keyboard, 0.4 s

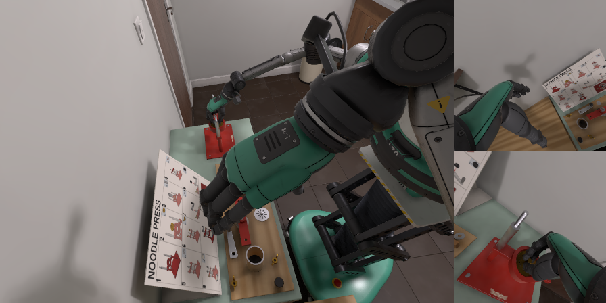R -109 707 798, -3 100 -2, -99 -3 -12, 2, tips 15 37 124, 24 53 125, 6 56 125, -10 42 56, -22 41 51. L 16 276 156, 0 100 0, 99 0 17, 96, tips 15 12 123, 21 -106 124, 4 -106 125, -13 -107 122, -28 -104 102. Base. Camera 837, -7 75 65, 100 9 0

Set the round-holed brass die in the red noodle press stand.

R> a1 f4 x2 thumb 0 -1 1 middle 0 -1 -1
